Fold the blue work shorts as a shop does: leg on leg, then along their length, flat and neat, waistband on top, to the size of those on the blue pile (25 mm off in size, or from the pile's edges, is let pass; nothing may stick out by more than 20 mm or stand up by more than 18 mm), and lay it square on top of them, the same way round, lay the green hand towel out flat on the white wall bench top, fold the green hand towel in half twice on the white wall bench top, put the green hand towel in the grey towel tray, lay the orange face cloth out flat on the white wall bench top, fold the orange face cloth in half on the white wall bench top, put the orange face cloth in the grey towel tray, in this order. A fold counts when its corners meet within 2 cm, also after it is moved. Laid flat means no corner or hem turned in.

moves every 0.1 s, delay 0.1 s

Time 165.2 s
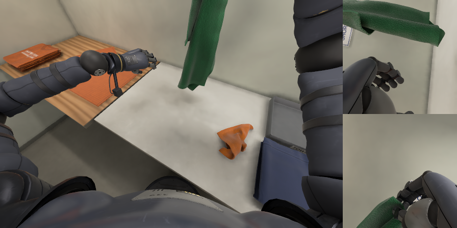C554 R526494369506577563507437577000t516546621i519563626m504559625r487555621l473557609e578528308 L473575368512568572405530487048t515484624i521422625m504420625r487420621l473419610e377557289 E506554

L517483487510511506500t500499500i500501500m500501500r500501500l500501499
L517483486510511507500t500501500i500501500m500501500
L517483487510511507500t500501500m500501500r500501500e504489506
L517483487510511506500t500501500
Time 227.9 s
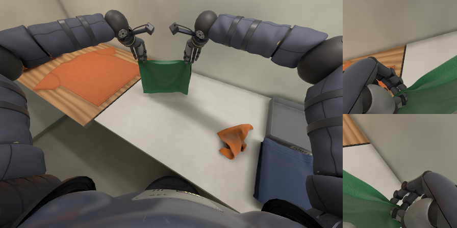C554 R520579390491599506503494600000t520543623i526560626m504557625r487552621l472554609e584532307 L464579392509599506497506400002t516455621i520438626m504439626r487445621l472443609e399534309 E506554

R502517488502500500500 L502517488502500500500
R501514486502500500500 L502514486502500500500
R500510483502500500500e511499495 L500510483502500500500
R499508480502499500500e510496495 L499508481503500500500
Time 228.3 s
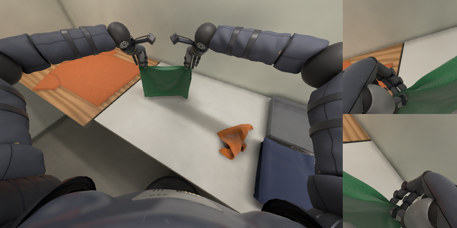C554 R521586385491599509504492600000t520543623i526560626m504557625r487552621l472554609e589534305 L465586386509599508497508400002t516455621i520438626m504439626r487445621l472443609e395536307 E506554

R499506479503499500500e511499495 L499507479
R499505480502500500500e509501496 L499506479502500500500m500512495
R499506480502500500500e508500496 L499506480502500500500
R499506481 L498507481502500500500t503474486r500501500
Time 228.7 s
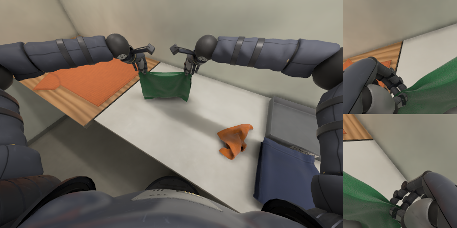C554 R520588376491599512503488599000t520543623i526560626m504557625r487552621l472554609e593534303 L464589378509599512497512401002t516455621i520438626m504439626r487445621l472443609e390538303 E506554

R499507481502500500500 L499507481502500500500
R499509481502500500500 L499508481502500500500
R499511481502500500500 L499510482502500500500e492503493
R500511482502500500500 L500511483502500500500e493503494
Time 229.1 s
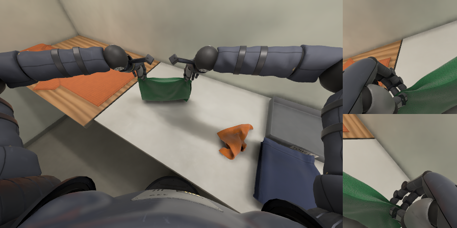C554 R520592368491598516503485599000t520543623i526560626m504557625r487552621l472554609e596535302 L464592370509598515497516401002t516455621i520437626m503439626r487445621l472443609e387540300 E506554

R499512483503500499500 L500512483502500500500e494506495
R499513484503500499500 L499513484502500500500e494507495
R500514485502500500500i493478491 L499514484503500500500
R500514485502500500500 L500514485503500500500
